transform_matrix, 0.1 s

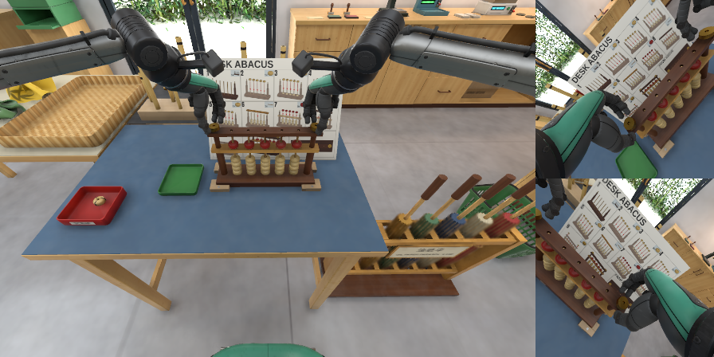R 597 -113 193, 0 0 -100, 97 23 0, 35, tips 15 22 124, 24 72 125, 6 72 125, -10 40 64, -21 39 59. L 597 136 195, 0 0 -100, -95 31 0, 35, tips 15 -22 124, 24 -72 126, 6 -72 125, -10 -41 65, -21 -39 59. Base. Camera 158 0 475, 68 0 -74, 0 -100 0
right matrix: -0.233 0.973 -0.002 0.597 0.973 0.233 0.001 -0.113 0.001 -0.002 -1.000 0.193; gripper: 0.035; thumb: 0.015 0.022 0.124; index: 0.024 0.072 0.125; middle: 0.006 0.072 0.125; ring: -0.010 0.040 0.064; little: -0.021 0.039 0.059
left matrix: -0.305 -0.952 -0.004 0.597 -0.952 0.305 -0.003 0.136 0.004 0.003 -1.000 0.195; gripper: 0.035; thumb: 0.015 -0.022 0.124; index: 0.024 -0.072 0.126; middle: 0.006 -0.072 0.125; ring: -0.010 -0.041 0.065; little: -0.021 -0.039 0.059
base: 0.000 0.000 0.000

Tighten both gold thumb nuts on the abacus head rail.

right matrix: -0.633 0.774 -0.002 0.598 0.774 0.633 0.008 -0.114 0.008 0.004 -1.000 0.193; gripper: 0.036; thumb: 0.015 0.023 0.124; index: 0.023 0.073 0.125; middle: 0.006 0.072 0.126; ring: -0.010 0.040 0.066
left matrix: 0.135 -0.991 -0.003 0.598 -0.991 -0.135 0.000 0.135 -0.001 0.003 -1.000 0.195; index: 0.024 -0.071 0.125; ring: -0.010 -0.041 0.066; little: -0.021 -0.039 0.060
